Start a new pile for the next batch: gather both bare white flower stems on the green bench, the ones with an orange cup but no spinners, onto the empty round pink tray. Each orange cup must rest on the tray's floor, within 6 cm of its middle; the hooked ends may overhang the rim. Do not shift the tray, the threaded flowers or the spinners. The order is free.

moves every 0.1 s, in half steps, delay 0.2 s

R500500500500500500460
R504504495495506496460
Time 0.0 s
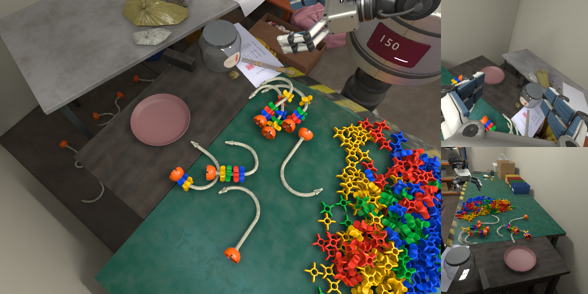C566 R532627386415546525525493597120e599518382

R509508488484514492460
R514512479472524486460
R518516471462534481460
R520520467454538477460
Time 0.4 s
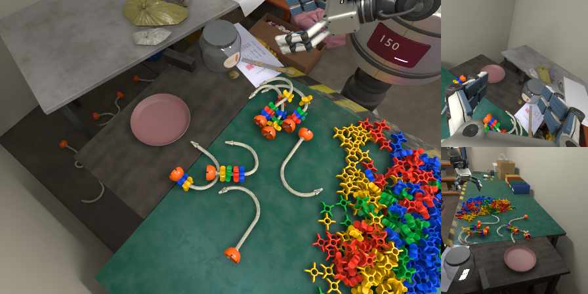C566 R533628384418551527531499595106e600517382

R521520466449538476460
R520518467447538478460
R520518467447540478462
R520518467450540478500
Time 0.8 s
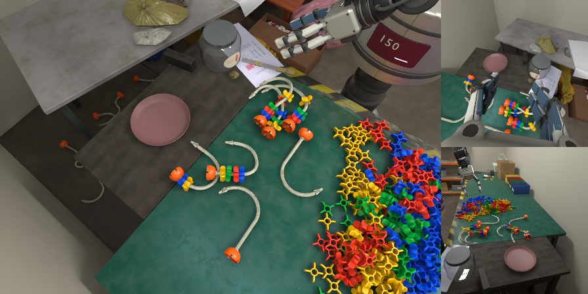C566 R538632378435571527557522579069e604513386

R520518467448538479500
R519518470448538479500
R519518470448540479500
R519518465448540479500
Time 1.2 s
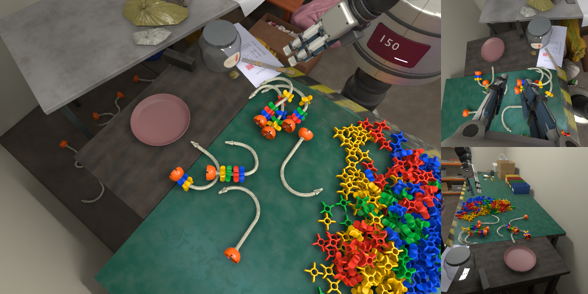C566 R542636371453587513579536549036e605511391

R520520464448542482500
R521520466449542484500
R524520466449544484500
R525522463453544486500
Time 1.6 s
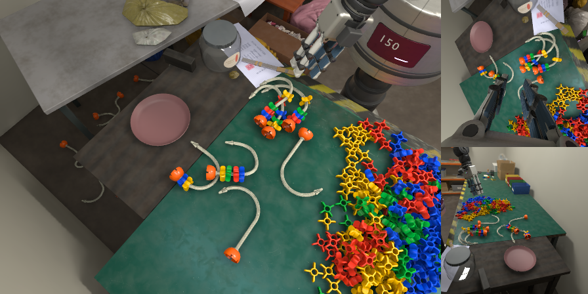C566 R545640363465593491593535510036e603510395

R523522464457542490500
R525524463459542494500
R526526459462544497500
R527524456463540498500
